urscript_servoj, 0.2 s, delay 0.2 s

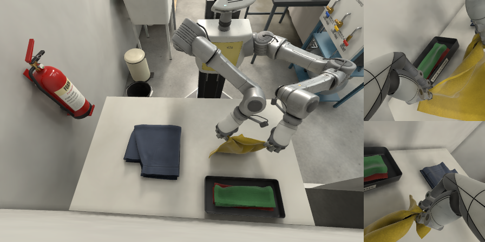R joints 130 26 -115 90 113 -82 136, 652 -4 175, -5 9 -99, 46 -88 -10, 0, tips 16 38 135, 26 52 135, 6 55 136, -11 52 132. L joints 84 64 -63 109 78 -69 41, 691 176 188, -1 0 -100, -90 43 1, 0, tips 17 -43 136, 26 -54 136, 7 -54 137, -11 -51 131. Torso joints 554. Base. Camera 984 -165 919, -48 -6 -87, -5 100 -4
servoj([2.2685, 0.4493, -1.9987, 1.5789, 1.9795, -1.4227, 2.3724]) # right
rq_move(255) # right
set_thumb([0.016, 0.038, 0.135]) # right
set_index([0.026, 0.052, 0.135]) # right
set_middle([0.006, 0.055, 0.136]) # right
set_ring([-0.011, 0.052, 0.132]) # right
servoj([1.4634, 1.1146, -1.0954, 1.9015, 1.3655, -1.2091, 0.7202]) # left
rq_move(255) # left
set_thumb([0.017, -0.043, 0.136]) # left
set_index([0.026, -0.054, 0.136]) # left
set_middle([0.007, -0.054, 0.137]) # left
set_ring([-0.011, -0.051, 0.131]) # left
set_torso([0.554])
set_base([0.000, 0.000, 0.0000])

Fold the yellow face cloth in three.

servoj([2.2022, 0.3742, -2.0061, 1.4875, 1.9407, -1.3961, 2.3510]) # right
set_thumb([0.020, 0.072, 0.120]) # right
set_index([0.020, 0.034, 0.126]) # right
set_middle([0.005, 0.043, 0.130]) # right
servoj([1.4234, 1.0772, -1.1226, 1.7912, 1.3606, -1.1758, 0.6274]) # left
set_thumb([0.019, -0.061, 0.129]) # left
set_index([0.023, -0.045, 0.132]) # left
set_middle([0.007, -0.047, 0.133]) # left
set_ring([-0.011, -0.052, 0.132]) # left
set_base([0.000, 0.000, 0.0003])
